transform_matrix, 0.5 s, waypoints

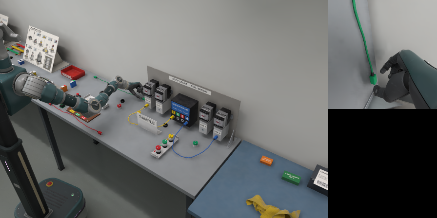R 707 -399 35, 6 -70 -71, 100 9 0, 19, tips 15 24 124, 15 71 125, 7 44 74, -10 40 66, -22 39 60. Base. Camera -796 -1333 1255, 71 36 -61, 44 -90 -2
matrix: -0.065 0.996 0.063 0.707 0.710 0.090 -0.699 -0.399 -0.701 -0.001 -0.713 0.035; gripper: 0.019; thumb: 0.015 0.024 0.124; index: 0.015 0.071 0.125; middle: 0.007 0.044 0.074; ring: -0.010 0.040 0.066; little: -0.022 0.039 0.060
base: 0.000 0.000 0.000

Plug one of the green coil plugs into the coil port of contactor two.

matrix: -0.028 0.999 0.026 0.711 0.709 0.038 -0.704 -0.405 -0.705 -0.001 -0.710 0.025; gripper: 0.018; thumb: 0.015 0.023 0.124; middle: 0.007 0.044 0.073
base: 0.000 0.000 0.001
